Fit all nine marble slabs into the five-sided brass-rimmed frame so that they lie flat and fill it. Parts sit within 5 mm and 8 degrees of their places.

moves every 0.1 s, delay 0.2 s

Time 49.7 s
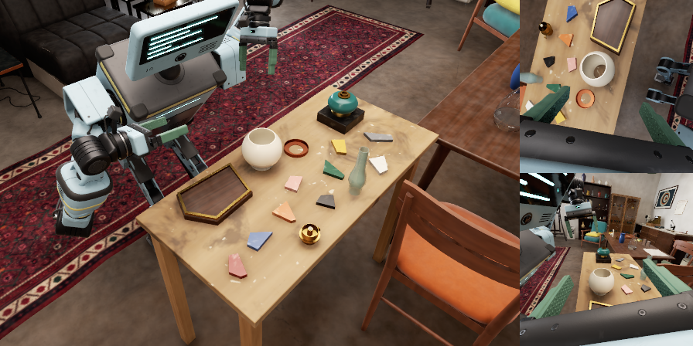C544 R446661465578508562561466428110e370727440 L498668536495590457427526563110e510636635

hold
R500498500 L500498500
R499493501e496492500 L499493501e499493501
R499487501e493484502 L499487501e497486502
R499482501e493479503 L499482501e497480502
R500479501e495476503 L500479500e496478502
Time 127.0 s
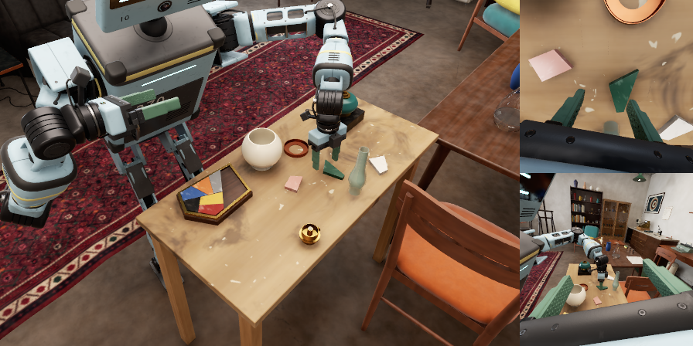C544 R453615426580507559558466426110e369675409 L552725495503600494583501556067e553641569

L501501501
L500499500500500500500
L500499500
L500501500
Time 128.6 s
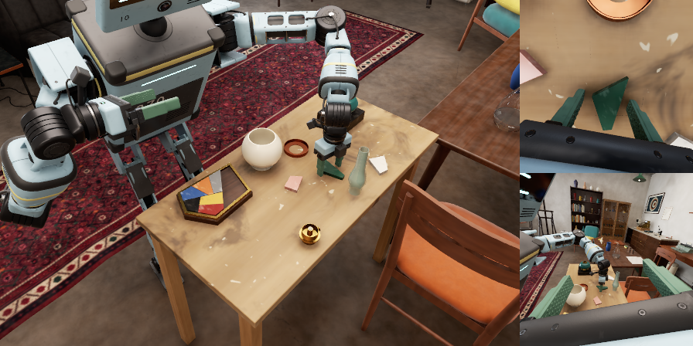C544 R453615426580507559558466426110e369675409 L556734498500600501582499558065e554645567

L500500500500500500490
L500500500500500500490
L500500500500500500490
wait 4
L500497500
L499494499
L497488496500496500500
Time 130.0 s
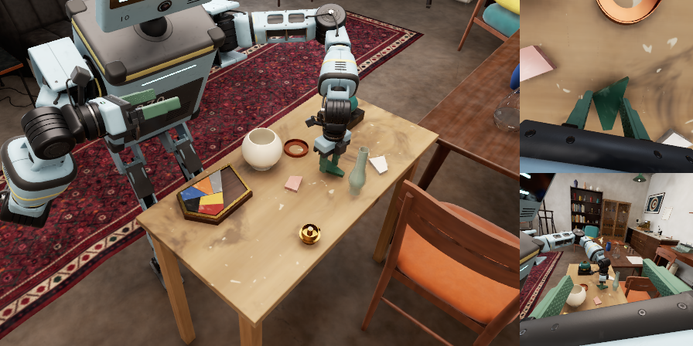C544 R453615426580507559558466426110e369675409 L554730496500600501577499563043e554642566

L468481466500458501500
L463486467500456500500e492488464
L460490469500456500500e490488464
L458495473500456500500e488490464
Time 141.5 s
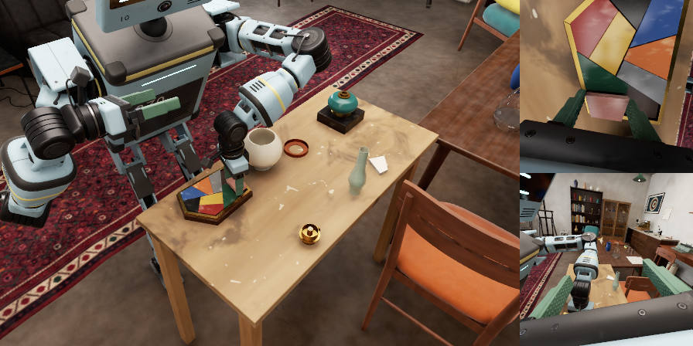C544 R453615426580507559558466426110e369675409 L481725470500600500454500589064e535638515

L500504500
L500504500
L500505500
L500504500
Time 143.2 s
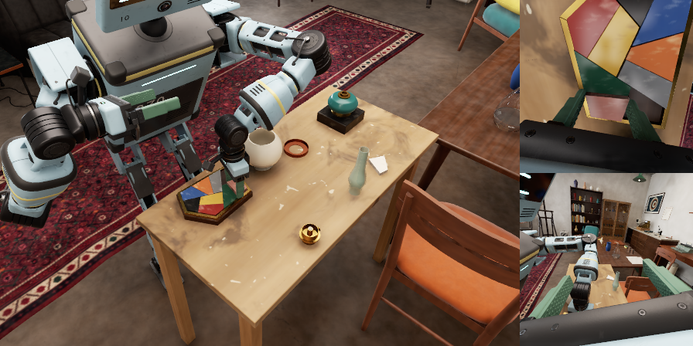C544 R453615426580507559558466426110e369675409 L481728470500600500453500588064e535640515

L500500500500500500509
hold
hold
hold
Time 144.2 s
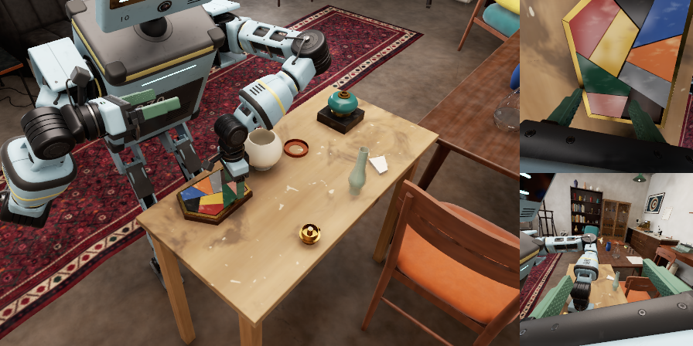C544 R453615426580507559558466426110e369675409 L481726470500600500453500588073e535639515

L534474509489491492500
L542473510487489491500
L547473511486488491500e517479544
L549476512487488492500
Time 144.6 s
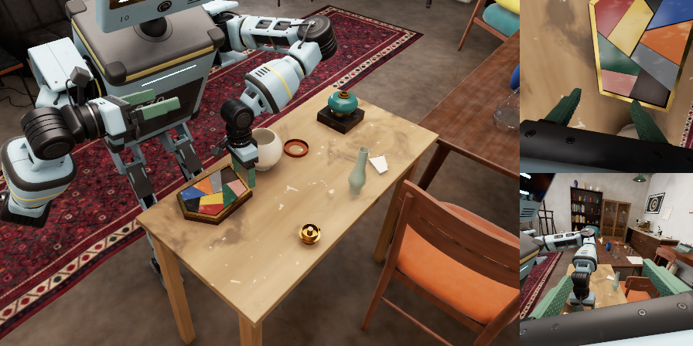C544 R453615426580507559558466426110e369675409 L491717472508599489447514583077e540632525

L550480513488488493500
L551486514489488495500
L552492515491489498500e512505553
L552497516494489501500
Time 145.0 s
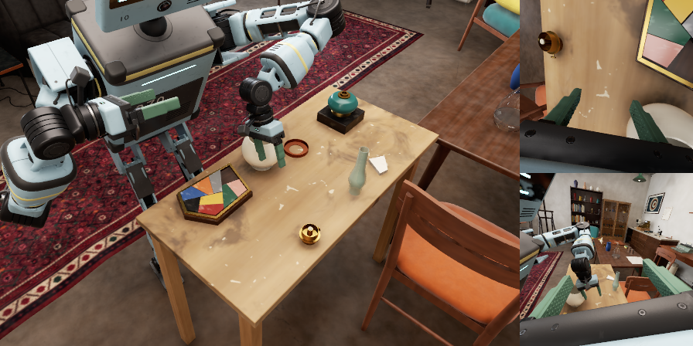C544 R453615426580507559558466426110e369675409 L512706478523593473436536568077e547626545

L552499516495489502500
L552500516496489503500e505523548
L552500517497489504500
L552500517497489504500
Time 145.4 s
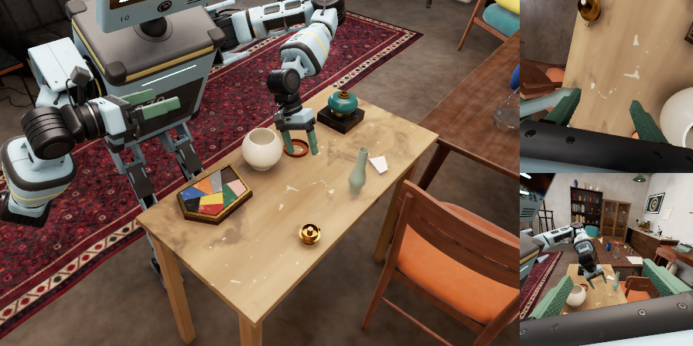C544 R453615426580507559558466426110e369675409 L532704484528590467427542553077e552631568

L551500517498489504500
L550504517500488506500
L549510517502488508500e498503511
L546517516505489510500
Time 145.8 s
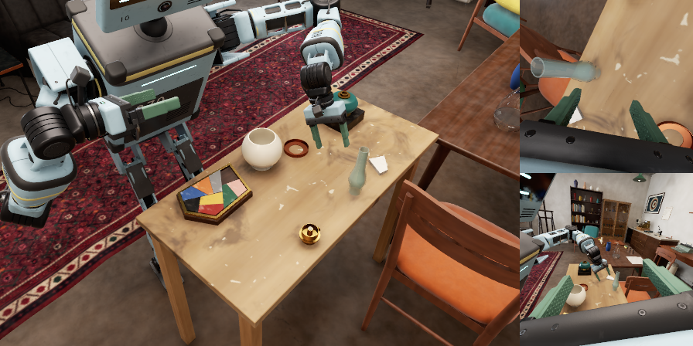C544 R453615426580507559558466426110e369675409 L557704492528590468416539536077e551639585

L543523516507489512500
L540529516509488512500
L539531517511488512500
L535529515511489512500
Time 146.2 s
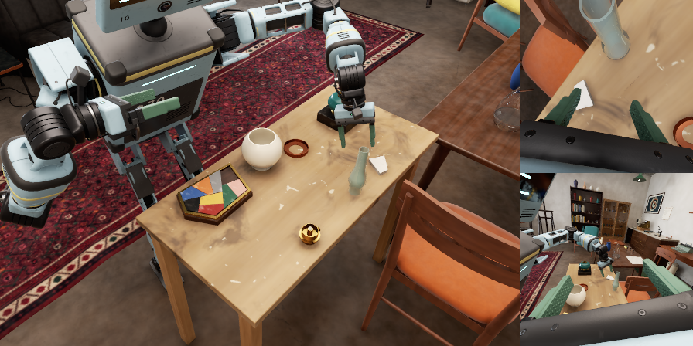C544 R453615426580507559558466426110e369675409 L578712500519596479405523523077e552641585

L531525513510490510500
L522517509508493506500
L513510506505496503500
L506504502
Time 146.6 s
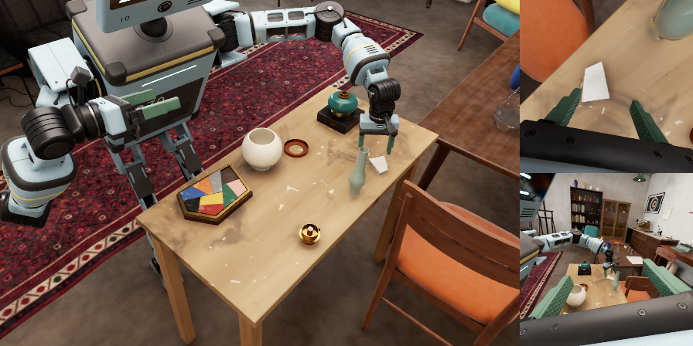C544 R453615426580507559558466426110e369675409 L593724507503600496400503508077e554645572

L502501501
L500500500500500500500
L500500500
hold
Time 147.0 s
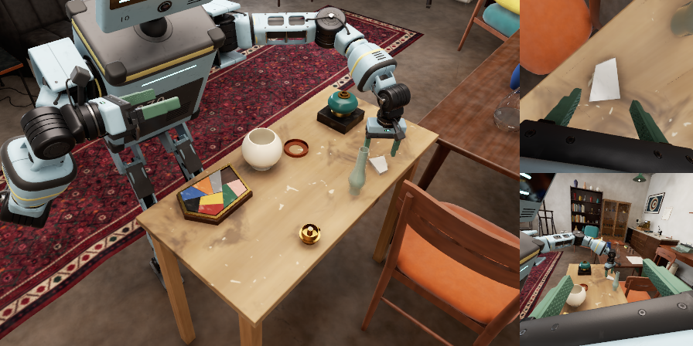C544 R453615426580507559558466426110e369675409 L596727509500600501400500505077e554647568

L500501500
L500507501
L500514501
L501516501
L501514500
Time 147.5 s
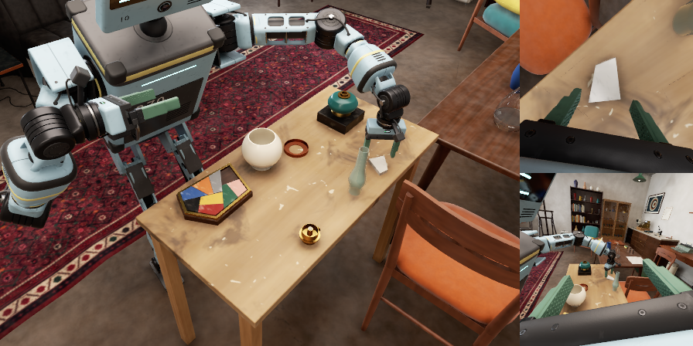C544 R453615426580507559558466426110e370675409 L596729509500600501400500505077e554647567

L500509500
L500505500
L500502500
hold
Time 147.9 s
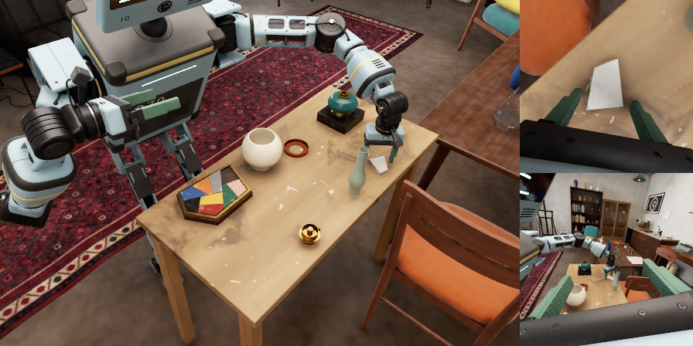C544 R453615426580507559558466426110e370675409 L597734509500600501400500505077e554650566

L500500500500500500460
L500500501500500500460
L500500500500500500460
L500500500500500500460e500496498
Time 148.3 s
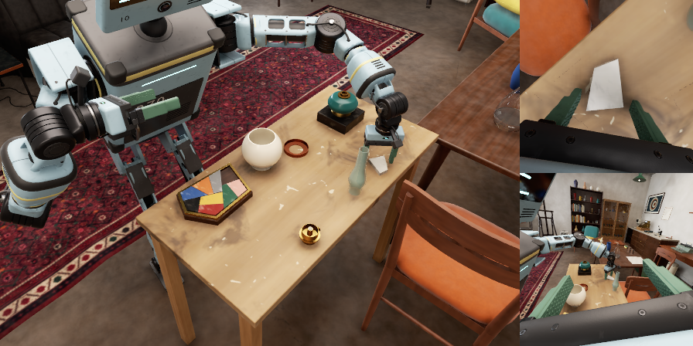C544 R453615426580507559558466426110e370675409 L597734509500600501400500505077e554650566

L500500500500500500490
L500500500500500500490
L500500500500500500490
hold
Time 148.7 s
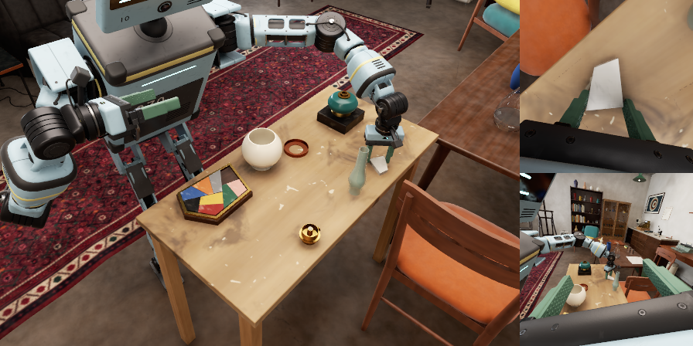C544 R453615426580507559558466426110e370675409 L597734509500600501400500505054e554649566

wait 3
L500497500
L499493500
L497486498500503500500
L493479496500506500500
L485472491500512500500
L478466487500518500500
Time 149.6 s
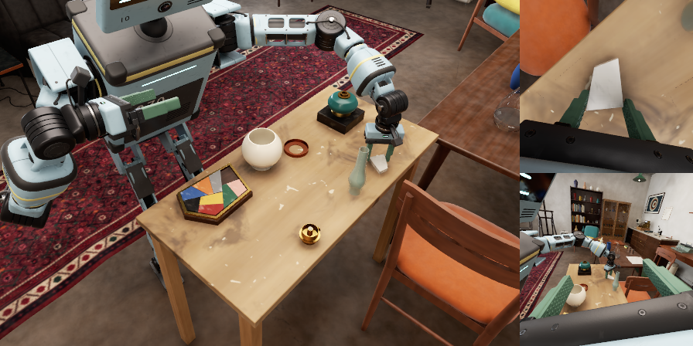C544 R453615426580507559558466426110e370675409 L596732509500600501400500507054e554648567

L472462483500524499500
L468461482500526500500
L467461481500527500500
L467462481500528500500e497481496
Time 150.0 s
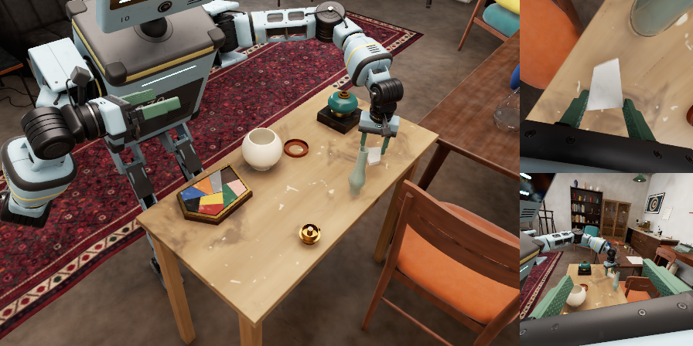C544 R453615426580507559558466426110e370675409 L587718503501600500405501532054e554642570

L464467481500528500500
L461473481500527501500
L457482482500527501500
L454490484500527500500
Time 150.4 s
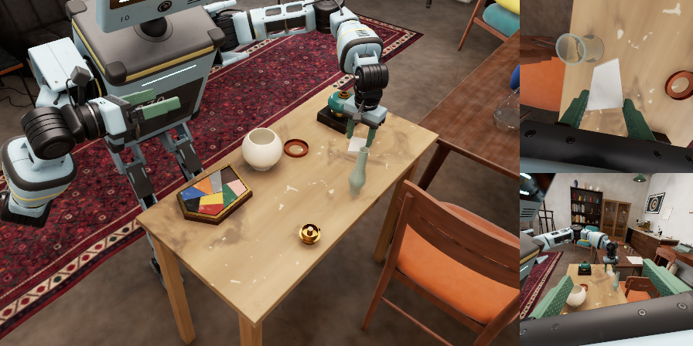C544 R453615426580507559558466426110e370675409 L574703496501600500423501564054e552634568

L450496484500528500500e498493487
L449499485500528500500e497492483
L447499487500528500500e497494482
L446500491500527501500e497496482
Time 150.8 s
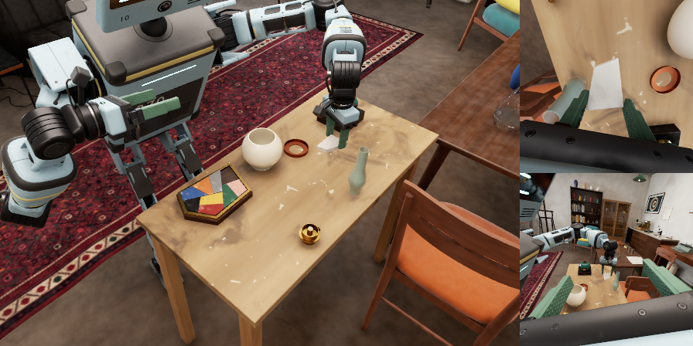C544 R453615426580507559558466426110e369675409 L552696487501600500461500592054e552631564

L446500495500527501500e496494482
L446501498500527500500e495493481
L446500498500527500500
L445500499501528501500
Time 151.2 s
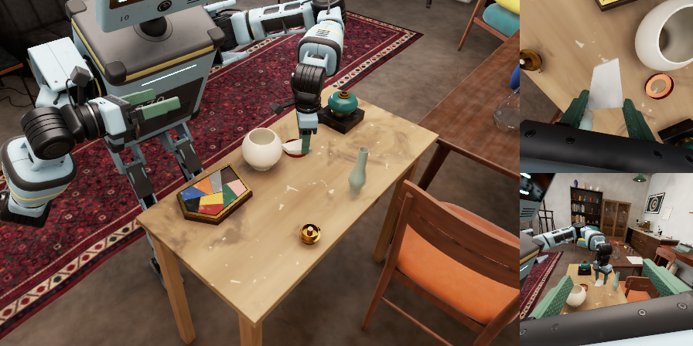C544 R453615426580507559558466426110e369675409 L529696482500600500503500600054e550628556

L446500499501528501500
L446500499500528500500e488493469
L446501499500527500500e485493466
L449503499500527501500e484496466
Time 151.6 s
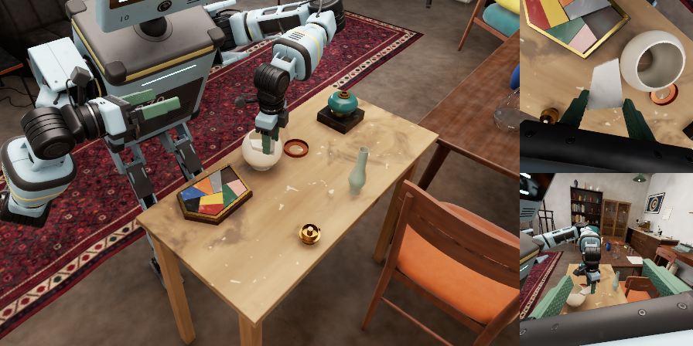C544 R453615426580507559558466426110e369675409 L505696482500600500543500590054e547626544

L457511499500528501500
L466521498500528501500
L480534499500527500500
L491543499500526500500
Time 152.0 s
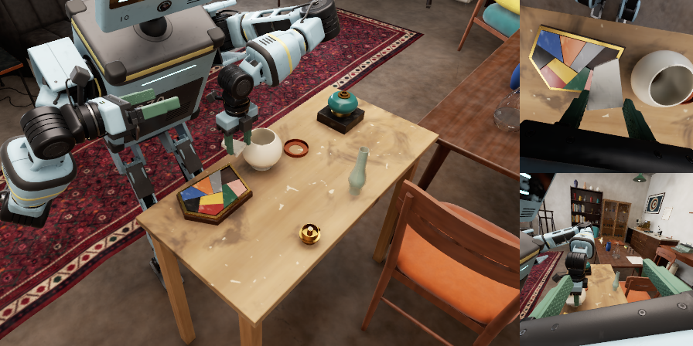C544 R453615426580507559558466426110e369675409 L483698481500600500577500564054e540624529

L497545500500524501500e499526488
L500540500500521501500e499522492
L500529500500515500500
L500517500500509500500
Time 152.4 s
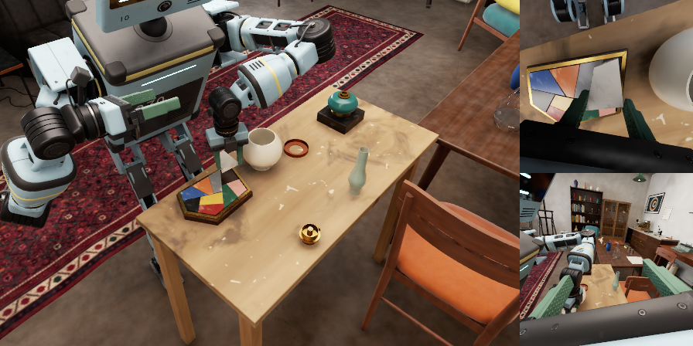C544 R453615426580507559558466426110e369675409 L477715481499600500596501529054e538635521

L501507500500504500500
L501502500
L500500500
hold
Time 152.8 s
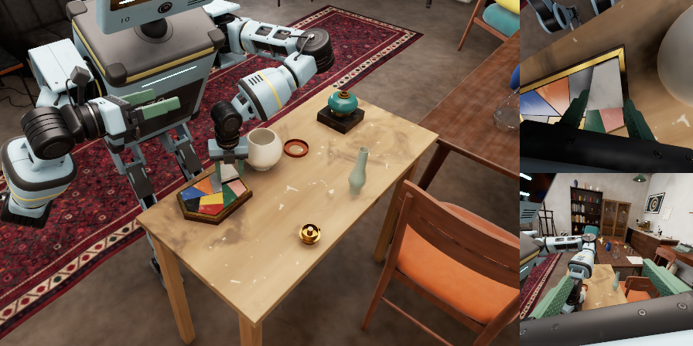C544 R453615426580507559558466426110e370675409 L477724481499600500599501513054e538641519

hold
L500500500500500499500
L500502500
L500503500
L500504500
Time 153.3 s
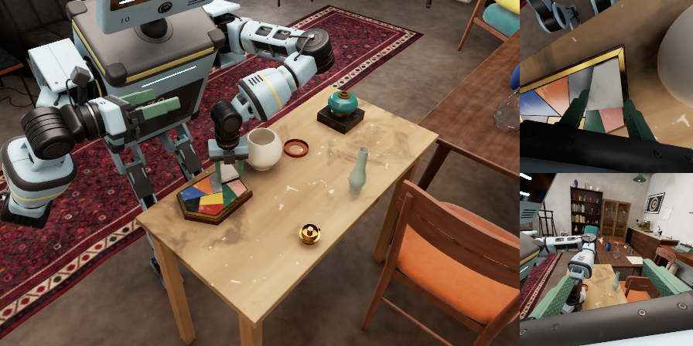C544 R453615426580507559558466426110e370676409 L477725481500600500599500513054e538641519

L500505500
L500505500
L501503500
L501502500
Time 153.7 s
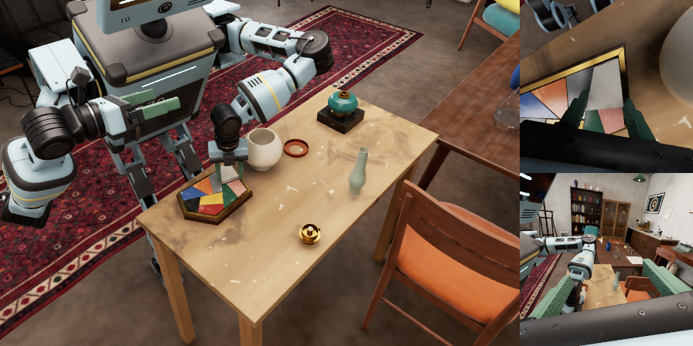C544 R453615426580507559558466426110e370676409 L477726481500600500599500513054e538642518

L500502500
L500502500
L500500500
hold
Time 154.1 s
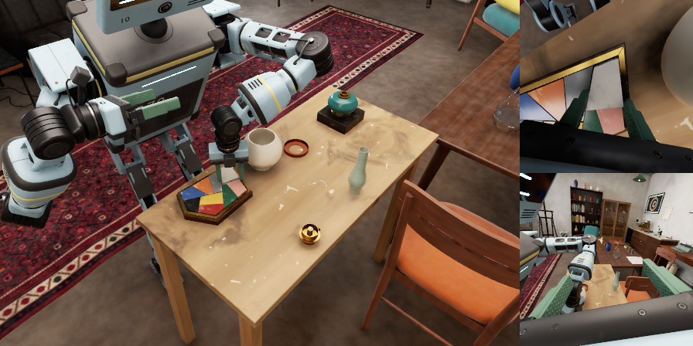C544 R453615426580507559558466426110e370676409 L477728481500600500599500513054e538643518

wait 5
L499500500500500500510
L499500500500500500509
L500500500
hold
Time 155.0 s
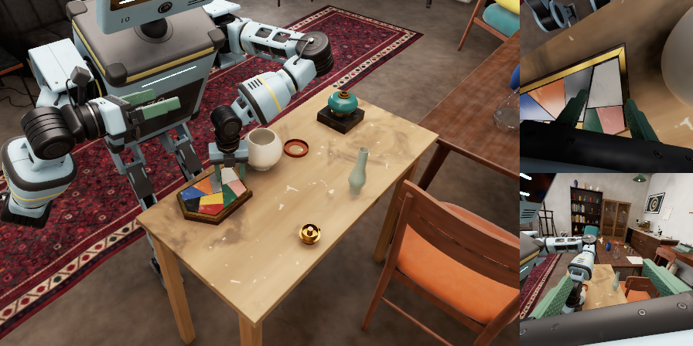C544 R453615426580507559558466426110e370676409 L477728481500600500599500513064e538643518

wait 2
L500497500
L500494500
L499490500501495500500
L498486499502489500500
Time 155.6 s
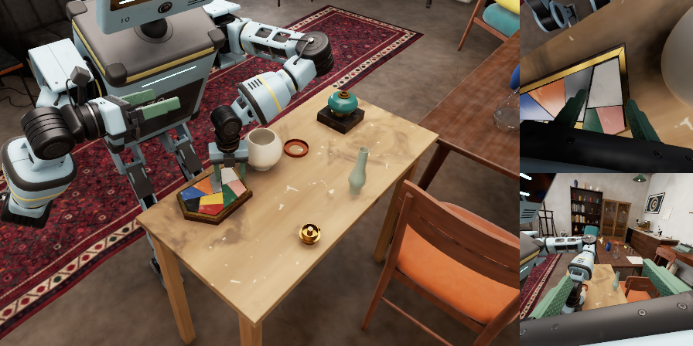C544 R453615426580507559558466426110e370676409 L477727481500600500599500513063e538642518

L496484497503480501500
L495484496504470502500
L494484496505463503500e499494500
L494484495505459504500e499492501
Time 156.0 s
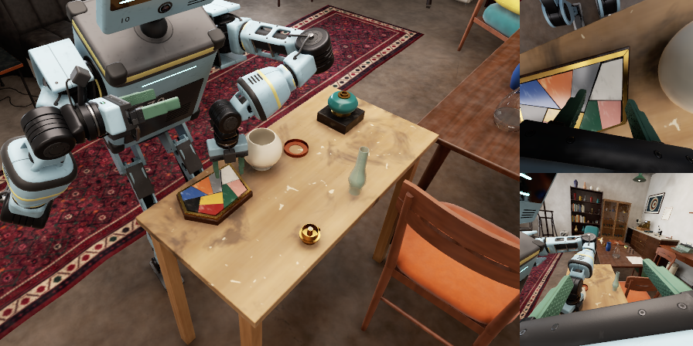C544 R453615426580507559558466426110e370676409 L476722480499600503595500530063e537640518

L493484494504458504500e501493503
L492485494504457505500e503495504
L492485493503457506500e504495508
L492485493502457506500e506493510
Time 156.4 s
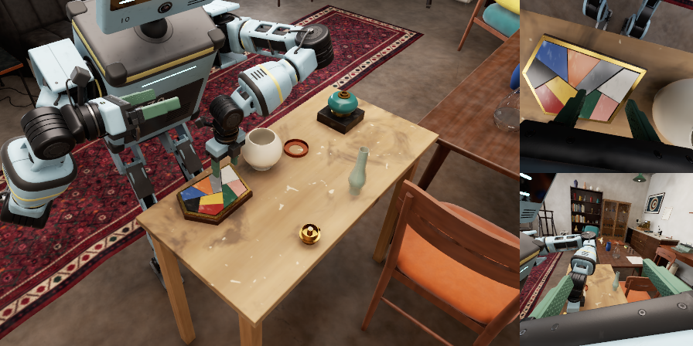C544 R453615426580507559558466426110e370676409 L474715478492599507568500573063e537637519

L492485492501457506500e505491510
L493485491500457507500e504491510
L493485491499458507500e503488510
L494485491498457506500
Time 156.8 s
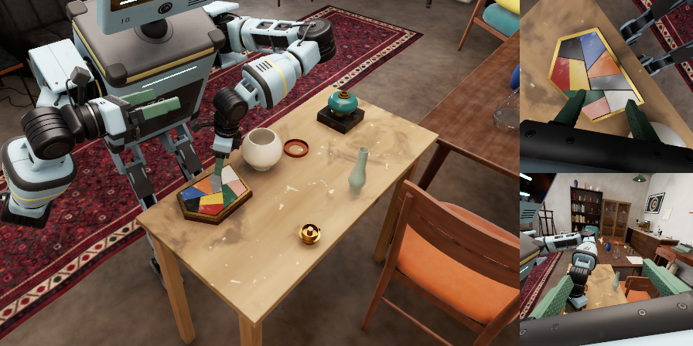C544 R453615426580507559558466426110e370676409 L470708474479598500501500600063e539634522

L495486491497458505500
L496486490496459505500
L496486491496460504500
L497486492495460504500
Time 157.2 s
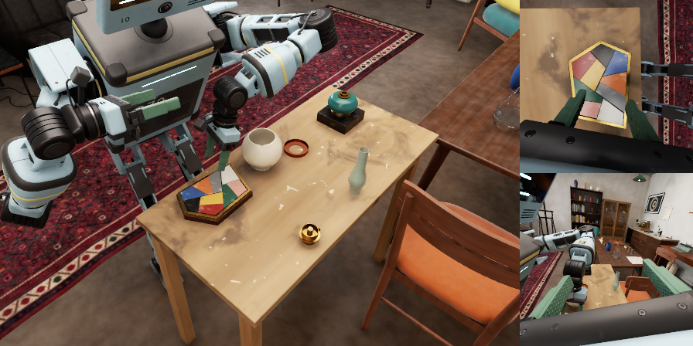C544 R453615426580507559558466426110e370676409 L468701470476595482441500580063e539628526

L497487492495462503500e487480494
L498488493495465502500e484480491
L499491495496473501500e487486491
L500494496498482501500e491492493
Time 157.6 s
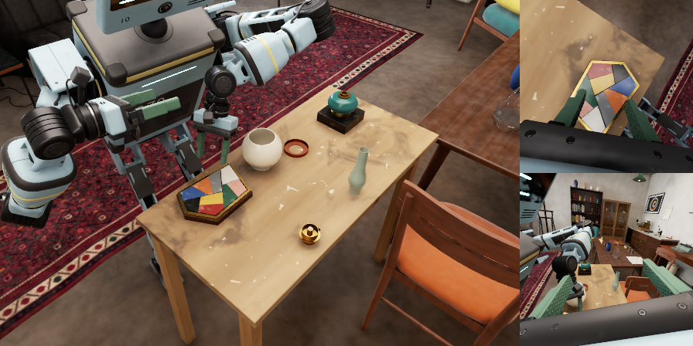C544 R453615426580507559558466426110e370676409 L466696467485593465408500540063e535620525

L500497498499491501500
hold
hold
hold
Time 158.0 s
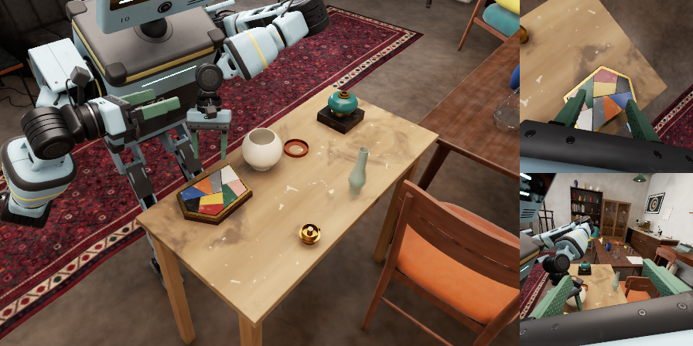C544 R453615426580507559558466426110e370676409 L466692465498591458400500505063e531616522

hold
hold
hold
hold
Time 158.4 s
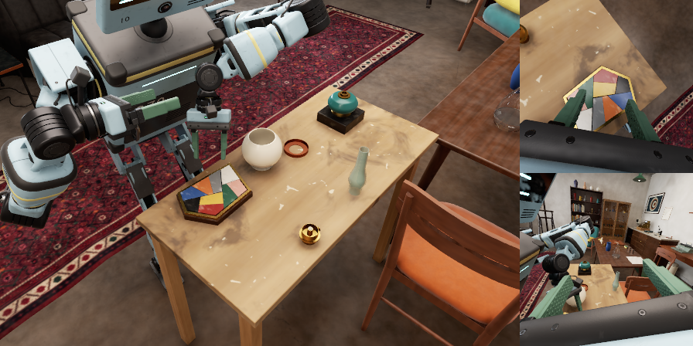C544 R453615426580507559558466426110e370676409 L466692465498590457400500505063e531615522

hold
hold
hold
hold
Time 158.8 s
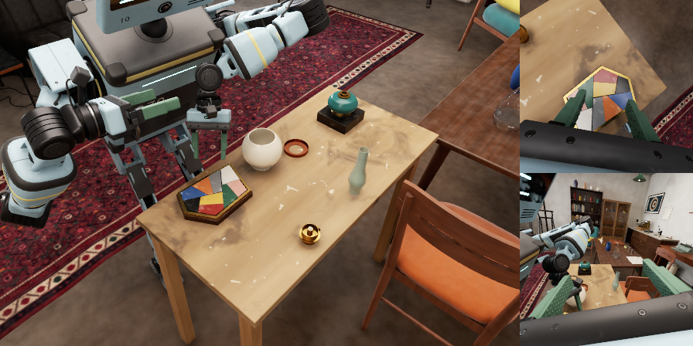C544 R453615426580507559558466426110e370675409 L466692465497590458400500505063e531616522

done
